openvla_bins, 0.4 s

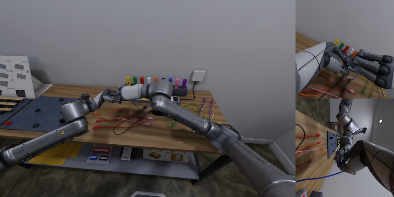R -131 -21 571, -48 -9 87, -88 11 -47, 1, tips 16 38 135, 17 62 137, 6 47 80, -11 43 72. L -136 -4 589, 92 13 36, 19 66 -73, 0, tips 18 -43 122, 20 -64 123, 7 -48 68, -11 -47 60. Base. Head 4 42. Camera 554, 0 -74 -67

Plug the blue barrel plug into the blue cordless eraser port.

128 128 128 128 128 128 0 130 148 120 131 109 119 129 128 125 128 128 124 128 128 128 128 128 128 0 129 128 128 128 128 128 128 128 128 128 128 128 128 128 128 128 128
